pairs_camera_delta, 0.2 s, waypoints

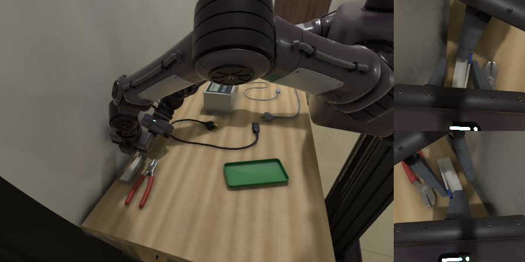R -183 66 716, -46 88 -14, -80 -34 49, 0. L -195 74 690, -7 55 83, 95 29 -11, 41. Base. Camera 1312, -6 -78 -62

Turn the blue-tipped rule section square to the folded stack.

R: position x=+4 y=+13 z=+10 rotation rx=+1.2 ry=+0.9 rz=-1.6 grip=+1 | L: position x=-1 y=+0 z=-3 rotation rx=-0.2 ry=+0.7 rz=-0.9 grip=-1 | base forward=+0 left=+0 turn_left=+0.0
